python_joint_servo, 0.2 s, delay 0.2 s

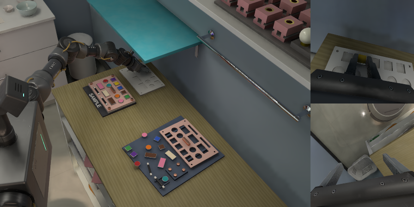R joints -17 134 21 114 -68 37 137, 416 -451 257, 0 0 -100, 0 100 0, 110. L joints 91 73 -119 61 -20 -1 -71, 593 786 29, 67 30 -68, 40 -92 -1, 25. Torso joints 621. Base. Camera 421 -803 1289, 10 71 -69, 99 -14 0
right.servo_j([-0.304, 2.344, 0.373, 1.987, -1.192, 0.641, 2.383])
right.gripper.move(0.110)
left.servo_j([1.583, 1.282, -2.079, 1.063, -0.342, -0.017, -1.236])
left.gripper.move(0.025)
torso.move(0.621)
base.move(0.000, 0.000, 0.000)

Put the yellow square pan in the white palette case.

left.servo_j([1.580, 1.277, -2.081, 1.058, -0.346, -0.016, -1.235])
left.gripper.move(0.040)
